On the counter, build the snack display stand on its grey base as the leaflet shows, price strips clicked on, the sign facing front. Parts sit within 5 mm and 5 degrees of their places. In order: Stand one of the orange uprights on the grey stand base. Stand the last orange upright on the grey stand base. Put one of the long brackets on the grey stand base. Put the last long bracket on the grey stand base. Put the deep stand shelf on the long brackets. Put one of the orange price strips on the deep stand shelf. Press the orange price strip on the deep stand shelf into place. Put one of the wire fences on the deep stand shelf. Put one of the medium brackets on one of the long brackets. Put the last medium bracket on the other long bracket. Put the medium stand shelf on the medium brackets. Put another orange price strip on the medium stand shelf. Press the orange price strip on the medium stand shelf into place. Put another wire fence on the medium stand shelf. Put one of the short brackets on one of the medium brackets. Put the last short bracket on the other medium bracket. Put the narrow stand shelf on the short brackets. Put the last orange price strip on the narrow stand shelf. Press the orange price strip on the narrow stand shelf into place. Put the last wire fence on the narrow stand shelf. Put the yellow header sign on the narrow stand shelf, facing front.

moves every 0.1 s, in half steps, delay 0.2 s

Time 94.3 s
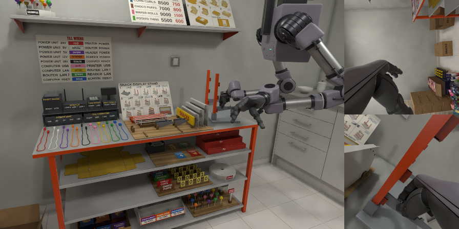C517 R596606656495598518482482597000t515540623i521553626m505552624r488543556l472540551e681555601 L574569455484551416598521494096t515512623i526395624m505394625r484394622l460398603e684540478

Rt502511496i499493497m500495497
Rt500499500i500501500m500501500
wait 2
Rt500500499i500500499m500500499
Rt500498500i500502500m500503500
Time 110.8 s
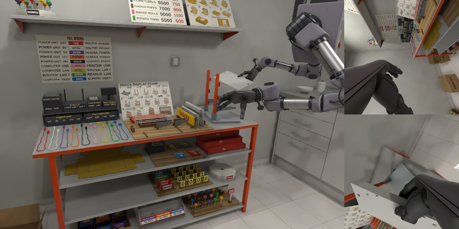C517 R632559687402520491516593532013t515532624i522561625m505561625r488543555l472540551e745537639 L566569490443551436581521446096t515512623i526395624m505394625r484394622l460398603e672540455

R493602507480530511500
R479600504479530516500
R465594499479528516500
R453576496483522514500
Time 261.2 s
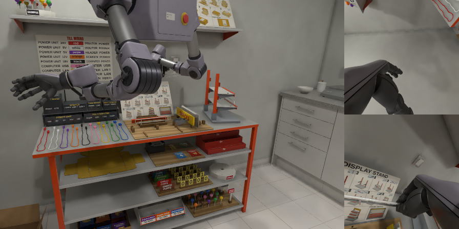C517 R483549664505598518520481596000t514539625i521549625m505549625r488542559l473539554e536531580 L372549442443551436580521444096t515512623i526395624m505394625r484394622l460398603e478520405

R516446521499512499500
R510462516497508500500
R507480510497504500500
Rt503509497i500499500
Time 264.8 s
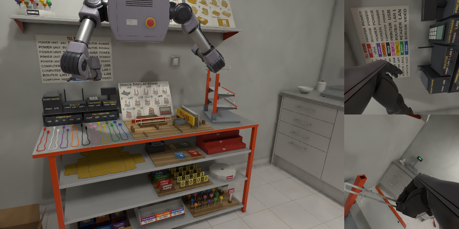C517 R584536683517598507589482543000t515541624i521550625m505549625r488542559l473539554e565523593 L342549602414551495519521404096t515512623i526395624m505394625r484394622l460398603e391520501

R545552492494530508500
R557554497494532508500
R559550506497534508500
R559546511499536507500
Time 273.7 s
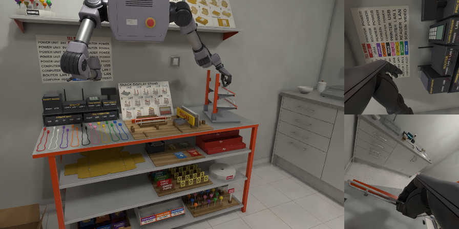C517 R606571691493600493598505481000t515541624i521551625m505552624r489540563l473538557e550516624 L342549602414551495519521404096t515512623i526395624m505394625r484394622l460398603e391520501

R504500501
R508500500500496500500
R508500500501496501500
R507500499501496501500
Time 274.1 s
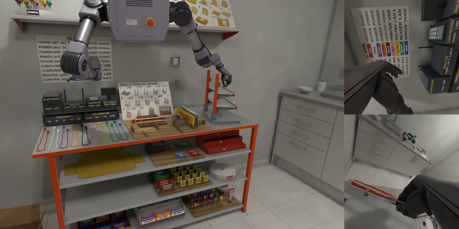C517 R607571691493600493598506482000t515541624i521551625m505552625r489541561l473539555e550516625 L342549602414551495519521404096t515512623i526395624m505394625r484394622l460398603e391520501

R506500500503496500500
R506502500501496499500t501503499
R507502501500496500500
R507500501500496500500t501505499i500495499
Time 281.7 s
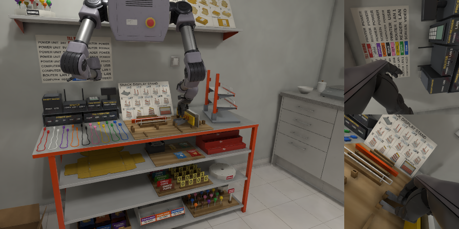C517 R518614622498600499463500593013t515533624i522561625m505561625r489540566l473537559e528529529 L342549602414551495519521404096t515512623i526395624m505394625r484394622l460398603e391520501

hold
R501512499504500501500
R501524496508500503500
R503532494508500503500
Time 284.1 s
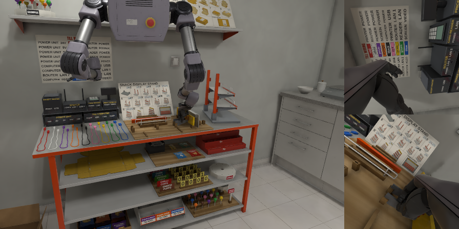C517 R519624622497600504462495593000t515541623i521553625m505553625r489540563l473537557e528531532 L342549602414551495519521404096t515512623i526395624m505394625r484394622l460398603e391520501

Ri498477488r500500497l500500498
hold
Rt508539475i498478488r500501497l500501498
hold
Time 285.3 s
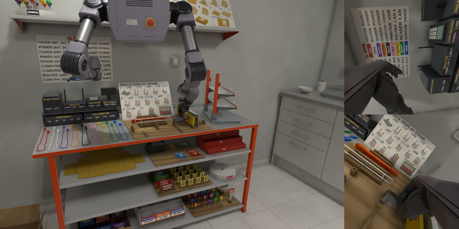C517 R519615622497600504462495593000t515541623i521553625m505553625r488542556l472539551e529529529 L342549602414551495519521404096t515512623i526395624m505394625r484394622l460398603e391520501

R534444534
R545436548
R549434558499500499500
R554436568497500497500
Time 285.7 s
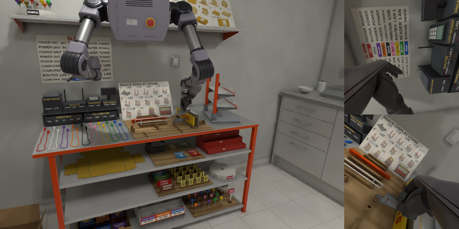C517 R524604628496600504462494593000t515541623i521553625m505553625r488542556l472539551e538526529 L342549602414551495519521404096t515512623i526395624m505394625r484394622l460398603e391520501

R554442571497500494500
R555450572497502492500
R559454576497502489500
R561460575496504487500
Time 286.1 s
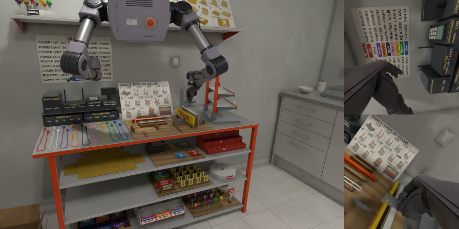C517 R535591642498600502462497593000t515541623i521554625m505553625r488542556l472539551e557523540 L342549602414551495519521404096t515512623i526395624m505394625r484394622l460398603e391520501

R564460575497506486500
R565462574499508487500
R566464572499508487500
R568462571499508487500
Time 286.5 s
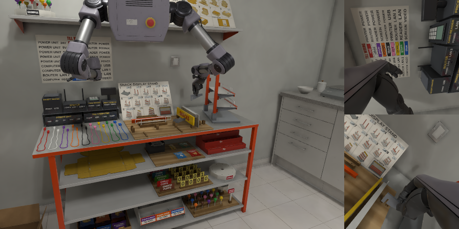C517 R548583658507600500466502594000t515541623i521554625m505553625r488542556l472539551e568519555 L342549602414551495519521404096t515512623i526395624m505394625r484394622l460398603e391520501

R568460571500510489500
R568460568500512489500
R571458568501512490500
R572456567501512493500
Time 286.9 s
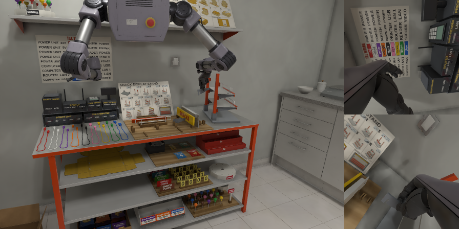C517 R562575672515599498472506596000t515541623i521554625m505553625r488542556l472539551e574517569 L342549602414551495519521404096t515512623i526395624m505394625r484394622l460398603e391520501

R571456565501512493500
R569454564501514496500
R568450565503514497500
R568448565503512500500
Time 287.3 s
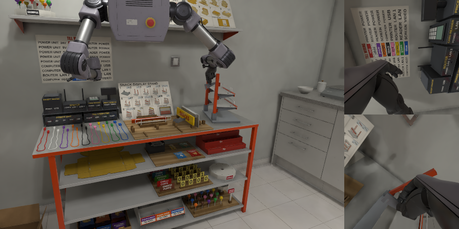C517 R577566687519598497481506598000t515541623i521554625m505553625r488542556l472539551e576514581 L342549602414551495519521404096t515512623i526395624m505394625r484394622l460398603e391520501

R565448568504512504500
R555448572506510511500
R547448575507508516500
R527454572508504517500
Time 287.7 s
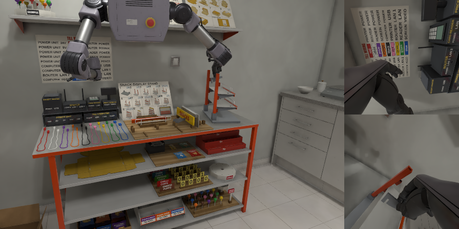C517 R590555701516599498490504599000t515541623i521554625m505553625r488542556l472539551e575512595 L342549602414551495519521404096t515512623i526395624m505394625r484394622l460398603e391520501

R508464565508500517500
R493476552507496516500
R489484540507496513500
R490492521
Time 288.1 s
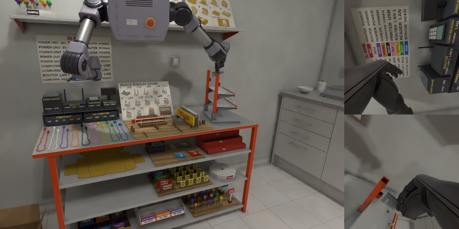C517 R594547715503600502492498600000t515541623i521554625m505553625r488542556l472539551e570508613 L342549602414551495519521404096t515512623i526395624m505394625r484394622l460398603e391520501

hold
hold
hold
R501500501
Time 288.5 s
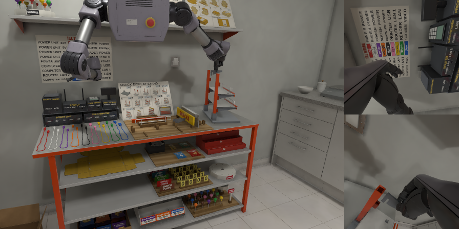C517 R592545719499600505490495599000t515541623i521554625m505553625r488542556l472539551e567507618 L342549602414551495519521404096t515512623i526395624m505394625r484394622l460398603e391520501

hold
hold
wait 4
R496506499504496501500t507539476i498476487r500501500l500501500
R492512497506492503500
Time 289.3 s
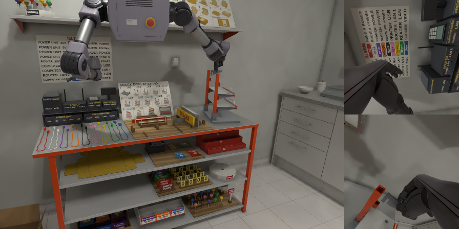C517 R593545719499600505491495599000t515541623i521554625m505553625r488542556l472539551e567507618 L342549602414551495519521404096t515512623i526395624m505394625r484394622l460398603e391520501

R490514496507490504500
R492512497507490504500
R494514497504492501500
R499516499503496500500
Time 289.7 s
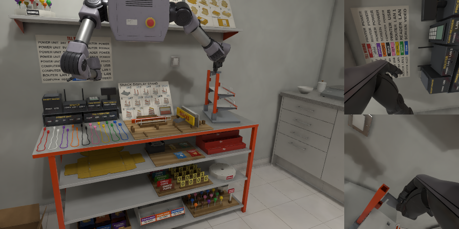C517 R591548719496600509485491598000t515541623i521553625m505552625r488543556l472540551e568507616 L342549602414551495519521404096t515512623i526395624m505394625r484394622l460398603e391520501

R497520500
R500520500
R500524500
R500526500
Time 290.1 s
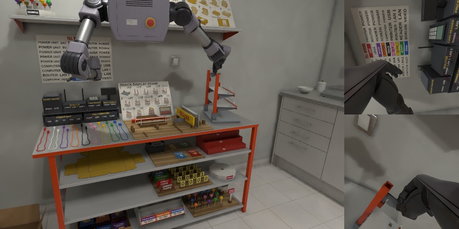C517 R590551719496599510482489598000t515541623i521553625m505552625r488543556l472540551e568508615 L342549602414551495519521404096t515512623i526395624m505394625r484394622l460398603e391520501

R497526500
R499522501
R500514500
hold
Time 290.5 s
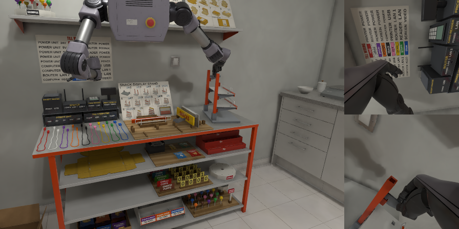C517 R590556719496599511482489598000t515541623i521553625m505552625r488543556l472540551e566509616 L342549602414551495519521404096t515512623i526395624m505394625r484394622l460398603e391520501

hold
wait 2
Rt504521491i499488495m500489494
Rt500499500i500499500m500499500
Ri500501500m500501500
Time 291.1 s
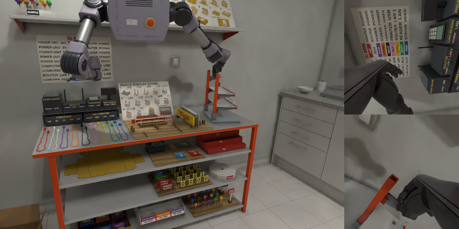C517 R590557719496599511482489598000t515541623i521553625m505553625r488543556l472540551e566510616 L342549602414551495519521404096t515512623i526395624m505394625r484394622l460398603e391520501

hold
Rt500501499i500501499m500501499
Rt500500499i500501500m500501500
Rt500496500i500505500m500505500
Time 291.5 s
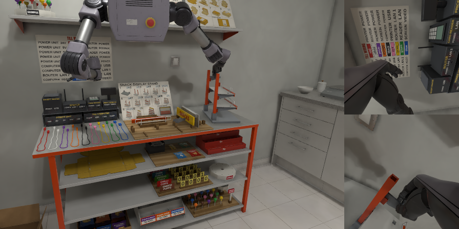C517 R590558719496599510482489598002t515538624i521555625m505554625r488543556l472540551e566510616 L342549602414551495519521404096t515512623i526395624m505394625r484394622l460398603e391520501

Rt500492501i501508500m500509500r500498504l500499504
Rt500493501i501506500m500507500r500497506
R500500500t500497501i500502500m500503500r500497507l500499504
Rr500499506l500499504
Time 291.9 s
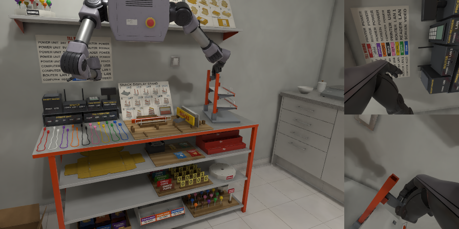C517 R590558719496599510482489598013t515533624i522562625m505561625r488541558l472539553e566510616 L342549602414551495519521404096t515512623i526395624m505394625r484394622l460398603e391520501

Rl500499504
Rl500499503
hold
Rr500500501
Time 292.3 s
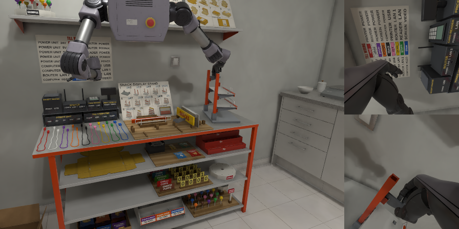C517 R590558719496599510482489598016t515531624i522562625m505562625r489540565l473538559e566510616 L342549602414551495519521404096t515512623i526395624m505394625r484394622l460398603e391520501

R503490500
R507472501
R513458493
R518452476497504500500
R511464449494506500500
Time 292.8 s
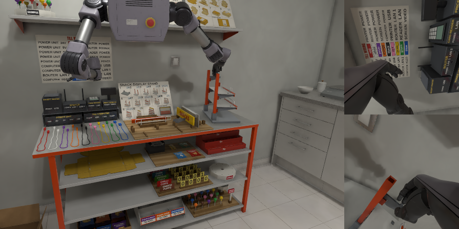C517 R591554719496599511483489598016t515532624i522562625m505562625r489540566l473538559e566509616 L342549602414551495519521404096t515512623i526395624m505394625r484394622l460398603e391520501

R494480426489506500500
R468498414486504500500
R444516415484500501500
R431530422486496503500
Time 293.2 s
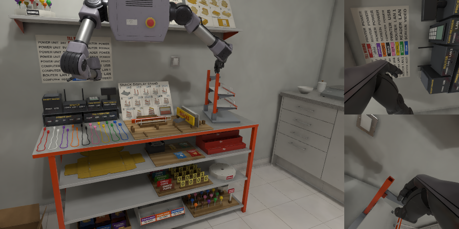C517 R592548707497600505486494599016t515532624i522562625m505562625r489540566l473538559e576506604 L342549602414552495519521404096t515512623i526395624m505394625r484394622l460398603e391520501

R428540428486492506500
R427544432487492507500t500501500i500501500
R428546433487492507500t501506499i500499500m500498500r500500499
R428550431489492508500t500501500i500499500m500499500r500501500
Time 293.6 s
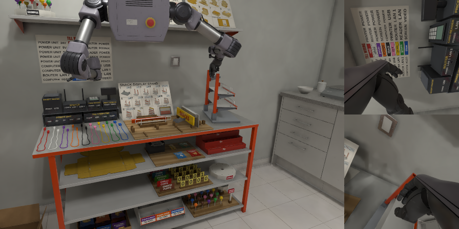C517 R578554690496600495483504598016t515532624i522562625m505562625r489540566l473538559e585500588 L342549602414551495519521404096t515512623i526395624m505394625r484394622l460398603e391520501

R432550432492490508500t500503499
R434552431492490508500t500498500
R434554428493492510500
R434556428494492508500r500499500
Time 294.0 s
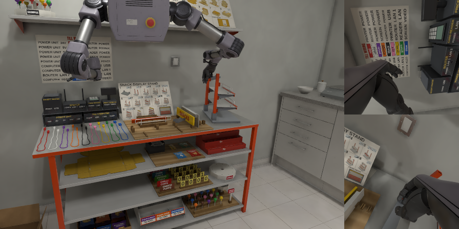C517 R563564676492599488477510597011t515535624i522561625m505561625r489541566l473538559e587499580 L342549602414551495519521404096t515512623i526395624m505394625r484394622l460398603e391520501

R438554429497492508500
R438556429500492508500
R442558431501492510500
R439564431503494508500
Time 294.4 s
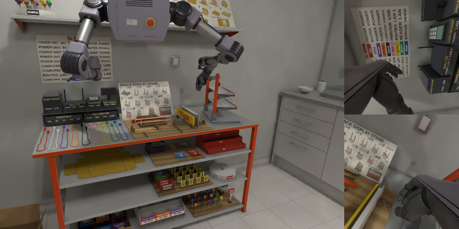C517 R550576660487598484471511595013t515533624i522561625m505561625r489540566l473538559e583505569 L342549602414551495519521404096t515512623i526395624m505394625r484394622l460398603e391520501

R438566432504496507500
R438566438506496506500
R439568442507496504500
R435570446506496503500
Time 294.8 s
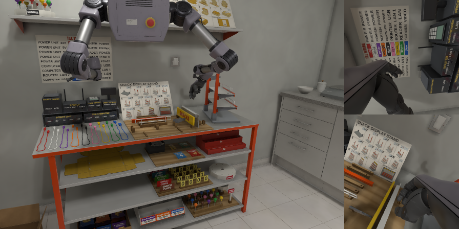C517 R537589646482597486466507594013t515533624i522561625m505561625r489540566l473538559e573515555 L342549602414551495519521404096t515512623i526395624m505394625r484394622l460398603e391520501

R429570449506498503500
R432564460506498503500
R439558470504496501500
R451550479
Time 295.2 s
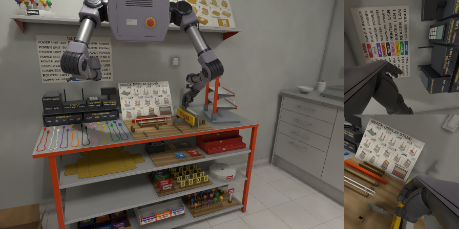C517 R523603635480598490464502593013t515533624i522561625m505561625r489540566l473538559e552527543 L342549602414551495519521404096t515512623i526395624m505394625r484394622l460398603e391520501

R466540486501498501500
R483528491
R494514497
hold
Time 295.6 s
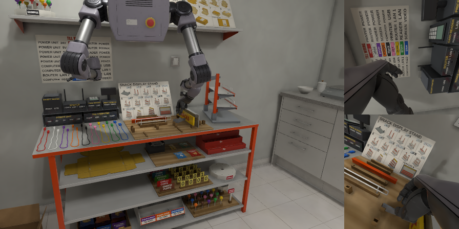C517 R514613630480598492462500593013t515533624i522561625m505561625r489540566l473538559e537532539 L342549602414551495519521404096t515512623i526395624m505394625r484394622l460398603e391520501

hold
R500498500
hold
hold
hold
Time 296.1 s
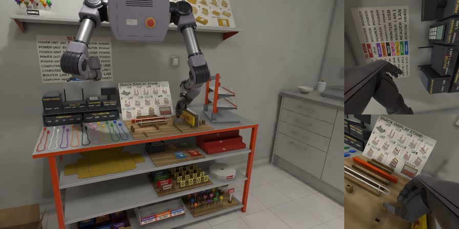C517 R514614630480598492462500593013t515533624i522561625m505561625r489540566l473538559e535533539 L342549602414551495519521404096t515512623i526395624m505394625r484394622l460398603e391520501

R499514501
R499526501501500501500
R497534503
R500532500
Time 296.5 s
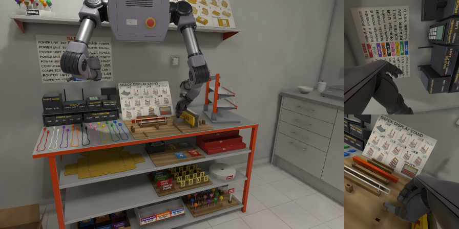C517 R514616630480598492462500593013t515533624i522561625m505561625r489540566l473538559e535533540 L342549602414551495519521404096t515512623i526395624m505394625r484394622l460398603e391520501

R500532500
R500526500
R500516500
R500506500
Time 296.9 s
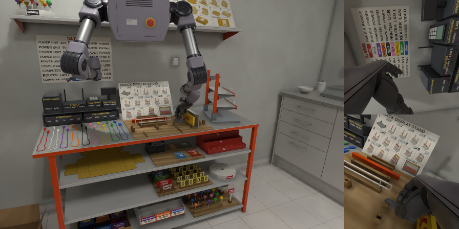C517 R514623631479597492462499593013t515533624i522561625m505561625r489540566l473538559e533535543 L342549602414551495519521404096t515512623i526395624m505394625r484394622l460398603e391520501

hold
Rt500501500m500499500
Rt500504500i500496500m500496500
hold
Rt500504500i500496500m500496500
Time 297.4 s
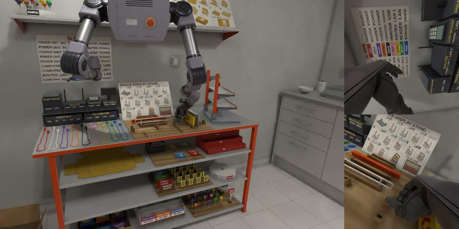C517 R514624631479597492462499593013t515533624i522561625m505561625r489540566l473538559e532536544 L342549602414551495519521404096t515512623i526395624m505394625r484394622l460398603e391520501

Rt500503500i500496500m500496500
Rt500503500i500496500m500496500
Rt500504500i500496500m500496500
Rt500499500i500496500m500499500
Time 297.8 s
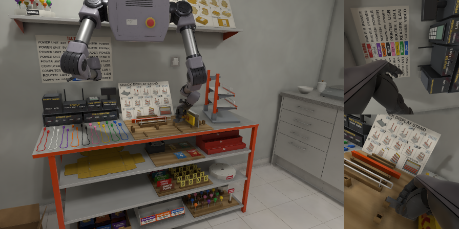C517 R514624631479597492462499593003t515538624i521556625m505556625r489540566l473538559e532536544 L342549602414551495519521404096t515512623i526395624m505394625r484394622l460398603e391520501

Rt502516494i499492497m500493496r500500499l500500499
Rt504533483i499485492m500485491r500500497l500500498
Rt507543473i498479488m500480487l500500497
Rt507541474r500500497
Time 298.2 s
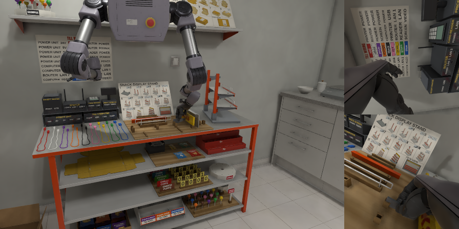C517 R514624631479597492462499593000t515539624i521553625m505553625r489540566l473538558e532536544 L342549602414551495519521404096t515512623i526395624m505394625r484394622l460398603e391520501

Ri498478488m500480487r500500497l500500498
Rr500500497l500500498
Rr500500497l500500498
R500496500
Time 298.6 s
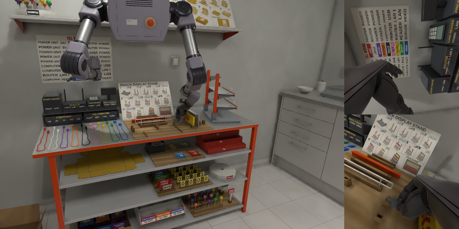C517 R514624631479597492462499593000t515541623i521553625m505553624r489540561l473538555e532536544 L342549602414551495519521404096t515512623i526395624m505394625r484394622l460398603e391520501

R500484500r500501497l500501498
R501470501
R503460500499500501500
R501456501r500501499l500501498
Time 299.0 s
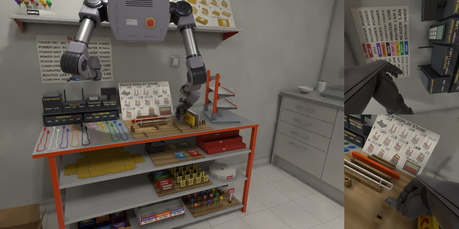C517 R513622631479597492462499593000t515541623i521553625m505553624r488540558l473538553e533535543 L342549602414551495519521404096t515512623i526395624m505394625r484394622l460398603e391520501

R501454501
R503454506500502500500
R516450527499504501500i498477488r500501499l500501500
R528446548497506503500
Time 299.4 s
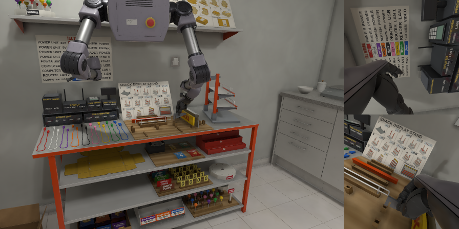C517 R514613631479597492462499593000t515541623i521554625m505553624r488542557l472539551e536533540 L342549602414551495519521404096t515512623i526395624m505394625r484394622l460398603e391520501

R538438561497506500500
R538430561497504500500
R531428551497502500500
R524436541497502500500
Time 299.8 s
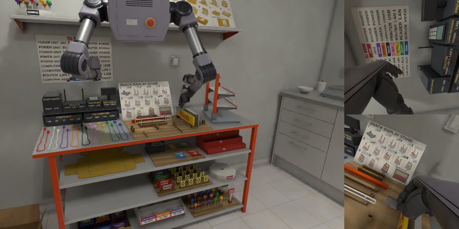C517 R520601641478597491466501594000t515541623i521554625m505553624r488542556l472540551e544532544 L342549602414551495519521404096t515512623i526395624m505394625r484394622l460398603e391520501

R517448531
R511462523
R506478511
hold
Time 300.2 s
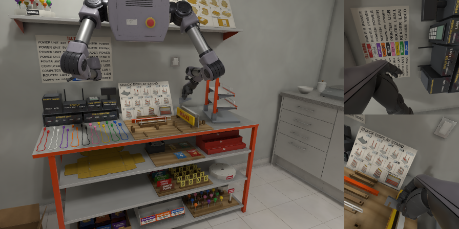C517 R524588649478597490467502594000t515541623i521554625m505553624r488542556l472540551e556528551 L342549602414551495519521404096t515512623i526395624m505394625r484394622l460398603e391520501

hold
hold
B499499499
B496492490
R500500500499500499500 B491479474
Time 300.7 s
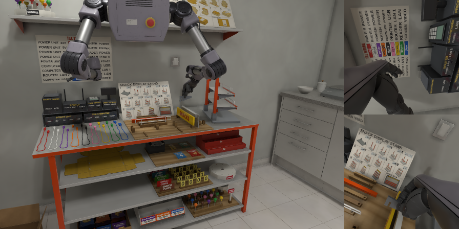C517 R525587650478597490467502594000t515541623i521554625m505553624r488542556l472540551e558527553 L342549602414551495519521404096t515512623i526395624m505394625r484394622l460398603e391520501

B484464457
R506498500500500500500 B478453444
B476449438
B478453441
